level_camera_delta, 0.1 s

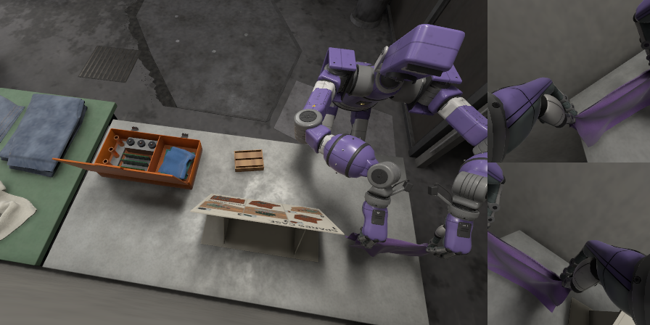R 380 803 153, -3 98 -18, -14 -18 -97, 0, tips 15 38 124, 24 47 125, 6 49 125, -10 43 56. L 577 802 124, -2 99 -17, 15 17 97, 0, tips 15 -40 125, 24 -50 125, 6 -47 125, -10 -43 56. Base. Camera 955, 1 89 46, 100 -1 0

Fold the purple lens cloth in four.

R499500500t505535482i493484492m498484490r500500500 L501500500t504464481i494516492m497516490r500501501 B500500500
